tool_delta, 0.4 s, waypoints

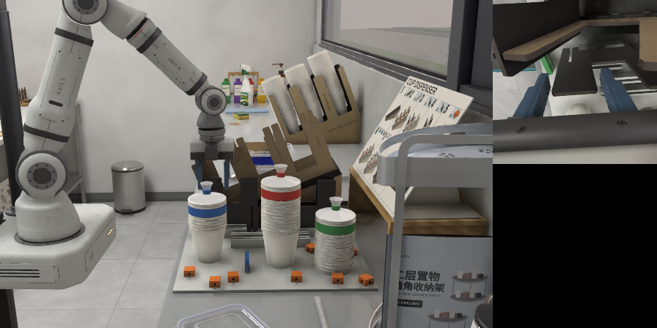R -92 429 1363, 0 100 0, 100 0 0, 58. Camera 573, 0 26 96, 100 1 0

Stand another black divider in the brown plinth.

R500500500499500500460
